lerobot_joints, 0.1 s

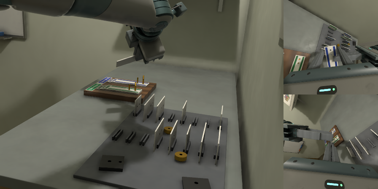R joints 85 73 -94 104 -39 48 -3, 585 -284 180, 20 83 -52, 24 -55 -80, 1. L joints 95 1 -93 87 -99 52 -97, 623 -266 190, 24 -55 -80, -19 -83 52, 60. Torso joints 784. Base. Camera 292 -1109 338, 33 89 -30, 94 -33 6
{"right_j1.pos": 85.5, "right_j2.pos": 73.1, "right_j3.pos": -94.1, "right_j4.pos": 103.9, "right_j5.pos": -38.6, "right_j6.pos": 48.0, "right_j7.pos": -2.5, "right_grip.pos": 1, "left_j1.pos": 94.9, "left_j2.pos": 0.8, "left_j3.pos": -93.3, "left_j4.pos": 86.5, "left_j5.pos": -99.2, "left_j6.pos": 52.3, "left_j7.pos": -96.5, "left_grip.pos": 47, "t1.pos": 783.8, "forward.pos": 0.0, "left.pos": 0.0, "turn_left.pos": 0.0}

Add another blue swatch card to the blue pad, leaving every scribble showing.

{"right_j1.pos": 85.5, "right_j2.pos": 73.0, "right_j3.pos": -94.1, "right_j4.pos": 103.8, "right_j5.pos": -38.6, "right_j6.pos": 47.9, "right_j7.pos": -2.5, "right_grip.pos": 0, "left_j1.pos": 94.9, "left_j2.pos": 0.8, "left_j3.pos": -93.3, "left_j4.pos": 86.4, "left_j5.pos": -99.0, "left_j6.pos": 52.4, "left_j7.pos": -96.7, "left_grip.pos": 35, "t1.pos": 783.8, "forward.pos": -0.1, "left.pos": -0.1, "turn_left.pos": 0.0}
